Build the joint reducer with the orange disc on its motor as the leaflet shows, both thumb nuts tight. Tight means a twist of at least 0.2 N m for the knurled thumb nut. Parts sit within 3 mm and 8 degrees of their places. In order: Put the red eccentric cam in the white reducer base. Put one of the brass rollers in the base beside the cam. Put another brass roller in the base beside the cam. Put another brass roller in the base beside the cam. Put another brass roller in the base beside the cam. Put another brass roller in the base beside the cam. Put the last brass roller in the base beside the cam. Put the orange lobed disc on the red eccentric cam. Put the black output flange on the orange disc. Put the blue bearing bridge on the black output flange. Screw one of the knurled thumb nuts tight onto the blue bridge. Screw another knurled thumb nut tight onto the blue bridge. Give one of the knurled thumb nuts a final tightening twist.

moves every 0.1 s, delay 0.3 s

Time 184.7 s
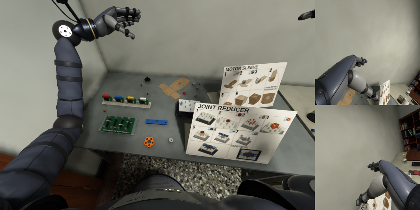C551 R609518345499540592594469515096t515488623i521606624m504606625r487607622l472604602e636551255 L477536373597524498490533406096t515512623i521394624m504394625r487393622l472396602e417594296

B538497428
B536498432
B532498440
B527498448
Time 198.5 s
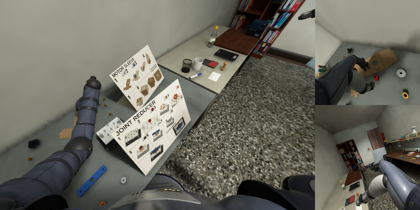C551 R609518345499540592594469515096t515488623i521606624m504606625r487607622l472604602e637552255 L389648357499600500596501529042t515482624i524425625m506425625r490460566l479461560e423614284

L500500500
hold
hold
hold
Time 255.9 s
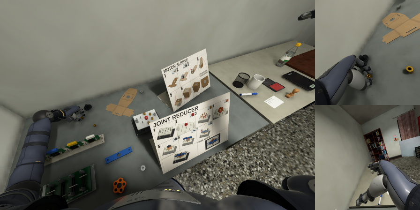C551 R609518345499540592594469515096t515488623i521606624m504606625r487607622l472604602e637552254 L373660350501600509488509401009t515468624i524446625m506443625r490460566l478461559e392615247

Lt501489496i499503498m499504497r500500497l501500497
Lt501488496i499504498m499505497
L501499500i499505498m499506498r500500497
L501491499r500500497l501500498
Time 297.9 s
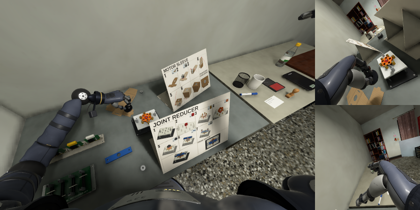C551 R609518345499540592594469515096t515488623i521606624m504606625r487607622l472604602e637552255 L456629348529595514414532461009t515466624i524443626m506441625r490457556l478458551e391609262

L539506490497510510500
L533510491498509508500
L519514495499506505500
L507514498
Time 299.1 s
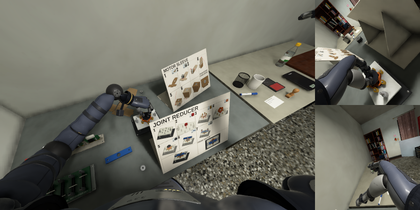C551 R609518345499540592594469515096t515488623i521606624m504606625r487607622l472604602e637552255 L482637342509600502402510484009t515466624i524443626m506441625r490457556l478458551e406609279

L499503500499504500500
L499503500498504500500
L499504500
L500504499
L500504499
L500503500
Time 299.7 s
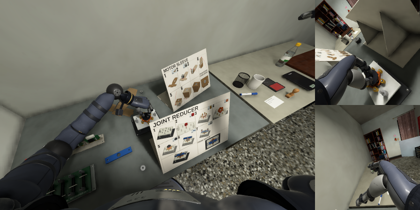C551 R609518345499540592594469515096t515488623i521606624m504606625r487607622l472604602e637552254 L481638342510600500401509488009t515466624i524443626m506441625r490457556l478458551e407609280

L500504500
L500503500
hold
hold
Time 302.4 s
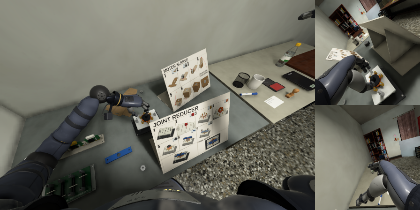C551 R609518345499540592594469515096t515488623i521606624m504606625r487607622l472604602e637552255 L477625335520598506406521474040t514483626i523422627m506433622r490460565l478461559e397609271

Lt500504499i497497499m501501492
Lm500499495
hold
L499500499500501500500t500496501i500504501
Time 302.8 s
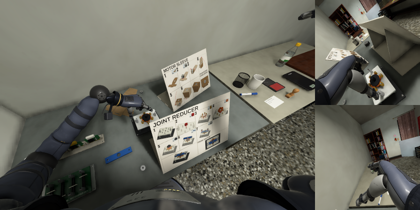C551 R609518345499540592594469515096t515488623i521606624m504606625r487607622l472604602e637552255 L477625335520598506406521474069t515511624i516395624m506457579r490460566l478461559e397609271

L495500493500503500500t500489501i500512502
L490499486500506500500t500489501
L486499480500511500500t500488499i500514496
L483500477500514500500t500490494i500511491
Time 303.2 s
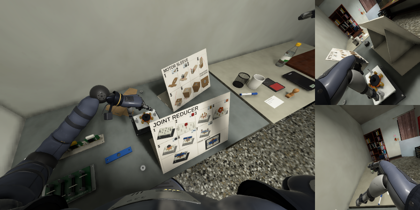C551 R609518345499540592594469515096t515488623i521606624m504606625r487607622l472604602e637552255 L477625335520598506406521474070t515511623i515395624m506456575r490460566l478461559e397609271

L483501477500516500500t500488487i500510488
L483501478500517499500t500495493i500504492
L484503479499518499500t500497494i500502494
L485505480499518500500t500498497i500502498
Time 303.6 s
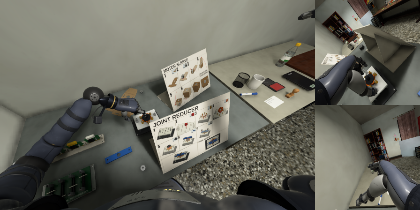C551 R609518345499540592594469515096t515488623i521606624m504606625r487607622l472604602e637552255 L470625326521598502403521492043t516494622i515415620m506456575r490460566l478461559e391607266

L487507482500518500500t498498496i500501498
L488509483500518500500t500499497
L488511484499518500500t500500499
L488512485499517501500
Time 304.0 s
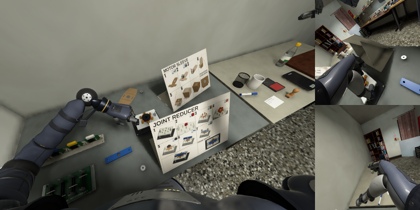C551 R609518345499540592594469515096t515488623i521606624m504606625r487607622l472604602e637552255 L464626317522598497404522515036t516489614i516419612m506456575r490460566l478461559e388605264

L490513486500517502500
L490515486501518503500
L491516486502518503500
L492516487503517504500
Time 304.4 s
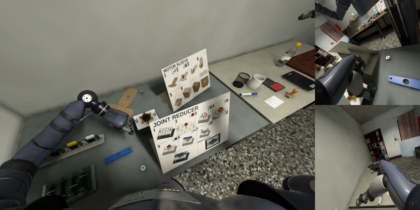C551 R609518345499540592594469515096t515488623i521606624m504606625r487607622l472604602e637552254 L459630309520598491411522540035t515488611i516419611m506456575r490460566l478461559e387604263

L492517487504516505500
L492519487504516505500
L491520486504517505500e496496501
L491520486505516504500e493492501
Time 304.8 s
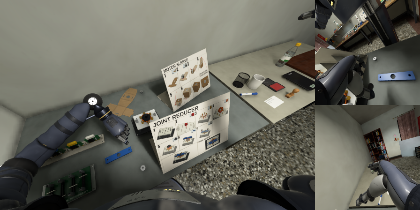C551 R609518345499540592594469515096t515488623i521606624m504606625r487607622l472604602e637552255 L454637303513599490424517563035t515488611i515419611m506456575r490460566l478461559e387604264

L491520486506514504500e493494497
L492519486505512503500
L493515488503509502500
L494511492501506501500
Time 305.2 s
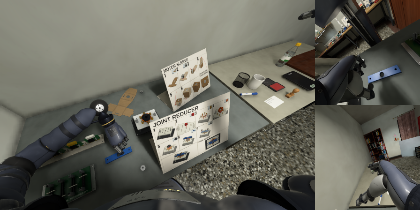C551 R609518345499540591594469515096t515488623i521606624m504606625r487607622l472604602e637552255 L450646297504600495442507581035t515488611i515419611m506456575r490460566l478461559e386603264

L497507496
L499503498500501500500
hold
hold
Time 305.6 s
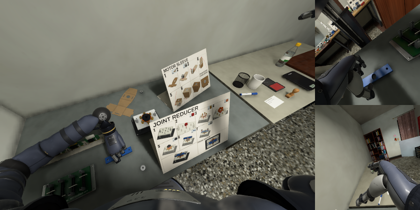C551 R609518345499540592594469515096t515488623i521606624m504606625r487607622l472604602e637552255 L447653293500600500454500589035t515488611i515419611m506456575r490460566l478461559e384602262

L499508500t501496495i501504496
L499516500t501495495i501505496
L500519500
L500519500501500500500t500496498i500504499
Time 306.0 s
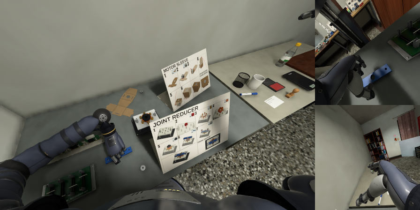C551 R609518345499540592594469515096t515488623i521606624m504606625r487607622l472604602e637552255 L447654292500600500455500589035t515488611i516419611m506456575r490460566l478461559e384603261

L500515500t500495500i500505500
L500510500i500505500
L500505500t501497500i501505500
Lt501498500i501505500
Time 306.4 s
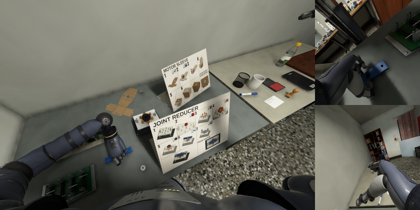C551 R609518345499540592594469515096t515488623i521606624m504606625r487607622l472604602e637552255 L446663292500600500455500589026t516482606i516425607m506456575r490460566l478461559e386605260

Li501505500
Lt500499500i500505500
Lt500497500i500505500
Lt500496500i500502500
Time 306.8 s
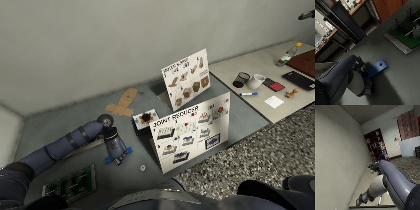C551 R609518345499540592594469515096t515488623i521606624m504606625r487607622l472604602e637552255 L446665292500600500455500589018t517477606i517431608m506456575r490460566l478461559e386605260

Lt500499499
Lt500496499i501504498m500500498r500500498l501500499
Lt500494497i501508496m500500497r500500497l501500497
Lm500500497
L500499500t501492497i502509496m500500497r500500497
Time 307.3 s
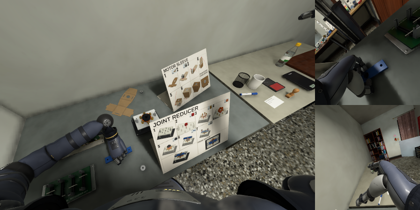C551 R609518345499540592594469515096t515488623i521606624m504606625r487607622l472604602e637552255 L446665292500600500455500589015t517476607i517434608m506457574r490460566l478461559e386605260

L500492500m500500497r500500497l500500498
L501483501499500500500m500500497l501500498
L505476508497501499500m500500497r500500497l501499498
L511470517494501497500t500493497m500500497r500500497l500499498e507493524
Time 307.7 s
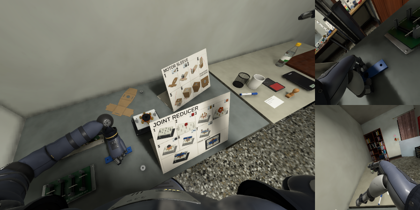C551 R609518345499540592594469515096t515488623i521606624m504606625r487607622l472604602e637552255 L446664292500600500455500589014t517475606i517434608m506456571r490460563l479461556e386605260

L516466525490500495500e511486538
L519466530487500494500m500500497r500499497l500500498e514480545
L521466531488501494500e516476546
L522467532491501495500m500499497l500499498e518473544
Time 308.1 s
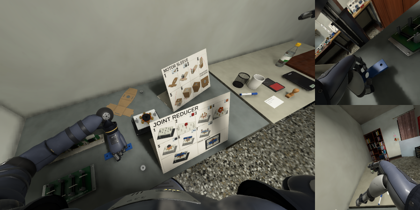C551 R609518345499540592594469515096t515488623i521606624m504606625r487607622l472604602e637552255 L449654296502600496456505590014t518474607i518434608m506456567r490460560l479460554e387603266

L523471533494500498500e523476539
L525476535498500500500r499499499e527478536
L528483536503501501500e530479533
L529490538507501503500e533483529
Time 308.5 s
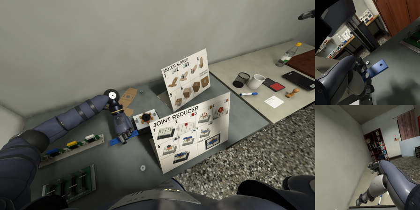C551 R609518345499540591594469515096t515488623i521606624m504606625r487607622l472604602e637552255 L458639309511597479458524588014t518474607i518434608m506456564r490459557l479460552e394593285

L530497538512500505500r500498499e534487524
L529502536515500506500e532489519
L525507531513500505500e530491515
L519513525510501504500
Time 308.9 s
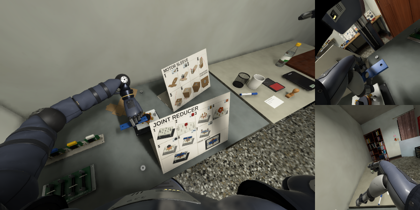C551 R609518345499540592594469515096t515488623i521606624m504606625r487607622l472604602e637552255 L470631325509598481458521588015t518474607i518434608m506455563r490458556l478459551e408584301

L511516515506501502500
L504515505503500501500
L500509500
hold
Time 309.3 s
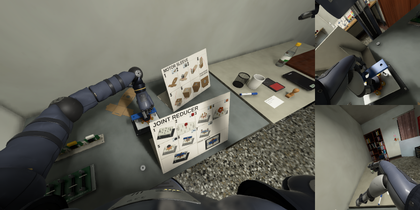C551 R609518345499540592594469515096t515488623i521606624m504606625r487607622l472604602e637552255 L480634340501600498458502591015t518474607i518434608m506455563r490457556l478459551e422580308

hold
hold
hold
hold
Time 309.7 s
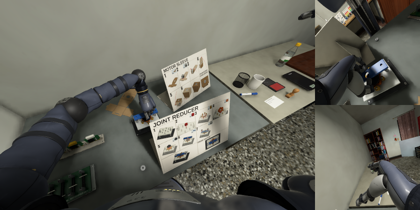C551 R609518345499540592594469515096t515488623i521606624m504606625r487607622l472604602e637552255 L482639341500600501458499591015t518474607i518434608m506455563r490457556l478459551e424582308

hold
L500501500500500499500
L500502501500500498500
L500503501
L500504500
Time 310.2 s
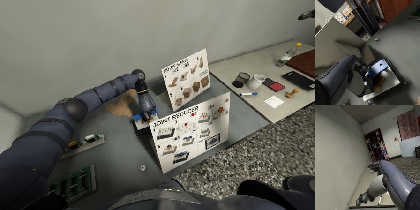C551 R609518345499540592594469515096t515488623i521606624m504606625r487607622l472604602e637552255 L482639341500600501458499591015t518474607i518434608m506455563r490457556l478459551e424582308

L500505500
L500505500
L500505500
L500505500
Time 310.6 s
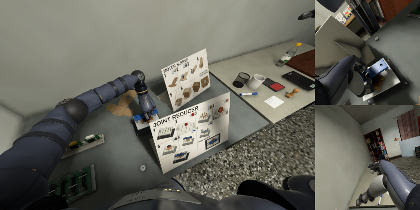C551 R609518345499540592594469515096t515488623i521606624m504606625r487607622l472604602e637552255 L482640342501600501458500591015t518474607i518434608m506455563r490457556l478459551e424582307

L500505500
L500505500
L500505500
L500505499
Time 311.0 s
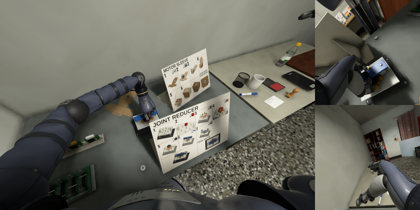C551 R609518345499540592594469515096t515488623i521606624m504606625r487607622l472604602e637552255 L482643342501600501458500591015t518474607i518434608m506455563r490457556l478459551e424583307

L500503499
L500501500
hold
hold
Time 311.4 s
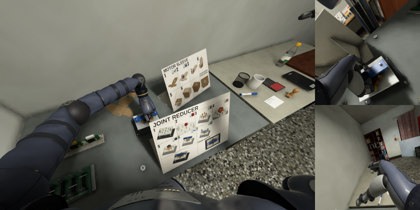C551 R609518345499540592594469515096t515488623i521606624m504606625r487607622l472604602e637552255 L482645342501600501458500591015t518474607i518434608m506455563r490457556l478459551e425584307

L500501500t500496498i500505498
Lt500500499i500501500
Lt500502500i500499500
L500499500t500504501i500497500
L500493500t500505501i500496500
L500486500t499507500i499491499m500501503r500501502l500501501
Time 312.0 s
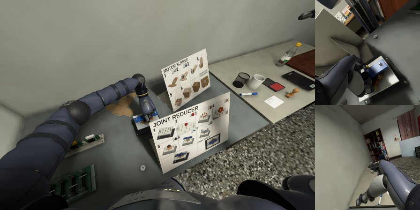C551 R609518345499540592594469515096t515488623i521606624m504606625r487607622l472604602e637552255 L482645342501600501458500591015t518474607i518433608m506455563r490457556l478459551e425585307

L499480499498498499500t498508501i498489501m500500506r500504504l501503503
L499476498495496498500i498492501m500500506r500501505l500502505
L499476496492495497500m500500506r500501503
L499480493491493496500m500500505r500499505l500500503
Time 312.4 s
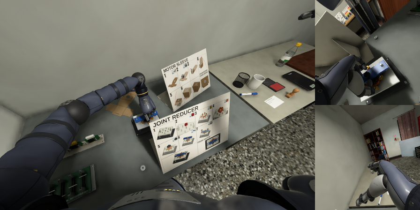C551 R609518345499540592594469515096t515488623i521606624m504606625r487607622l472604602e637552255 L482642342501600501458500591022t517480607i518429608m506456563r490457556l478459551e424584307

L499486490491493496500m500501505l500499503e490500497
L499491489492495496500
L499496489494496497500r500500502l501500502
L499499490496497498500
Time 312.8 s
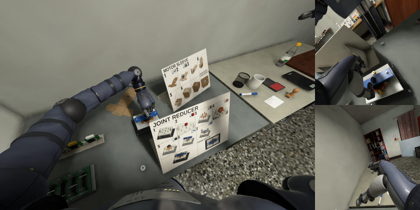C551 R609518345499540592594469515096t515488623i521606624m504606625r487607622l472604602e637552255 L482632339506599491451511587032t516486608i516421609m506456571r490459561l478461556e421582307

Lr500501501
Lr500501501l500500501
L500501499
hold
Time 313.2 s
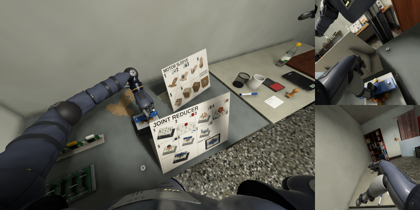C551 R609518345499540592594469515096t515488623i521606624m504606625r487607622l472604602e637552254 L481630334512598482446521582032t516486608i516421609m506457574r490459565l479461559e417584305

L500500500
Lt501502504i500497505m500500504
Lt501508511i501488513m499495522
Lt501517515i502479515m499473543
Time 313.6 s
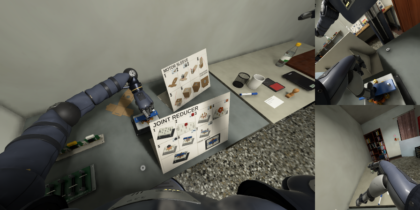C551 R609518345499540592594469515096t515488623i521606624m504606625r487607622l472604602e637552254 L481630334512598482446521582032t516486608i516421609m506457574r490460566l478461559e417584305

Lt499522511i504478509m500448545
Lt499517505i506490504m501447529
Lt499510500i503496500m501466510
Lt499504499i504499500m501481500
hold
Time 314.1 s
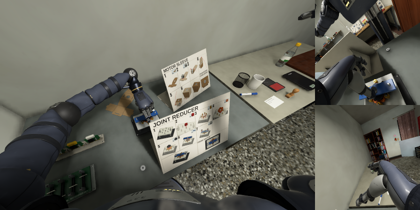C551 R609518345499540592594469515096t515488623i521606624m504606625r487607622l472604602e637552255 L481630334512598482446521582081t516505624i519396624m505423622r490460566l478461559e417584305

hold
hold
hold
hold
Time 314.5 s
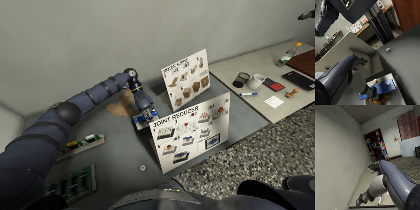C551 R609518345499540592594469515096t515488623i521606624m504606625r487607622l472604602e637552254 L481630334512598482446521582096t515512623i523395624m506396625r490460566l478461559e417584305

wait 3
L491496497500498500500t500487501i500508501m500509500
L480492493500496500500t500483501i500512501m500513500
L468489489499494499500t500485501i500513500m500512500
L460486485497492498500t500487500i500511500m500512500
L460485476495489496500t500493500i500512500m500512500e451497470
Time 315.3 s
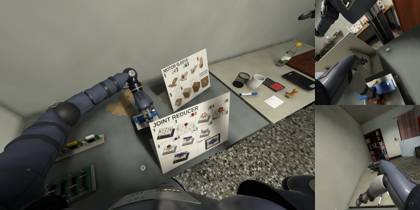C551 R609518345499540592594469515096t515488623i521606624m504606625r487607622l472604602e637552254 L480629333512598482445521581096t515510623i524396625m506396625r490460566l478461559e415584304

L465487466495487496500t500493500i500512500m500512500
L478493456497485498500t500494500i500505500m500505500
L492501449500484500500t500496500i500504500m500505500
L505511449501484502500t500501500i500501500m500501500
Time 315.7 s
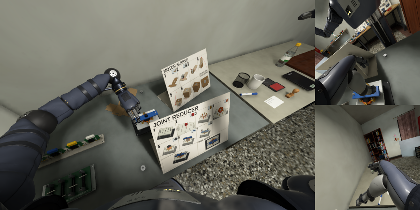C551 R609518345498540592594469515096t515488623i521606624m504606625r487607622l472604602e637552254 L465623326517597481436526573064t515491624i523413625m506412625r490460566l478461559e397583294

L515520453502484504500t500497500i500504500m500503500r500500499l501500499e476499464
L522527458502484504500t500499500i500501500r500500501l501500500
L524531462502484504500t500495500i500502500m500502500r500500499
L525532466504486507500t500499500i500499500m500501500r500500501l500500501
